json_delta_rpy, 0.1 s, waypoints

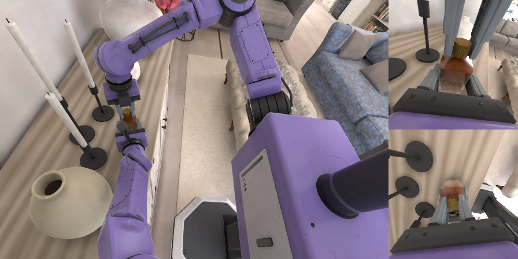R 485 -313 932, 1 0 -100, -91 -41 -1, 26. L 486 -313 865, 33 -89 -30, -94 -35 0, 59. Camera 319 81 1423, -12 -58 -81, -99 -2 16

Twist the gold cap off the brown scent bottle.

{"right": {"position": {"x": 0.0, "y": -1.0, "z": -0.5}, "rotation": {"roll": 0.1, "pitch": 0.0, "yaw": 20.4}, "grip": 0.20}, "left": {"position": {"x": 0.5, "y": 0.9, "z": 0.3}, "rotation": {"roll": -0.3, "pitch": 0.2, "yaw": -0.8}, "grip": 0.54}}
